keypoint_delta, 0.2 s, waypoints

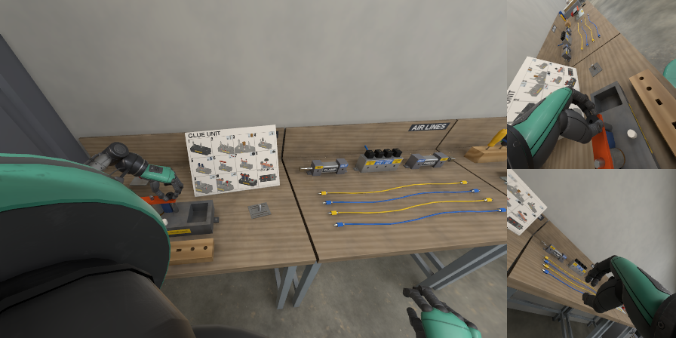R 344 484 120, 31 71 64, 12 -69 71, 19, tips 15 30 124, 24 64 125, 6 64 125, -10 40 66, -22 39 59. L -305 506 455, -1 100 -1, -96 -1 -29, 14, tips 24 -33 123, 23 -59 124, 6 -63 125, -10 -40 61, -21 -40 55. Base. Head 34 40. Camera 668, 0 64 77, 100 0 0

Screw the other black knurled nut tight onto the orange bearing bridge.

R500500501500504497501497503r500500500l500500500 L499499503492500505509500497t496505501i501495501m500497500r500500502l500500501 B500500500 E500500
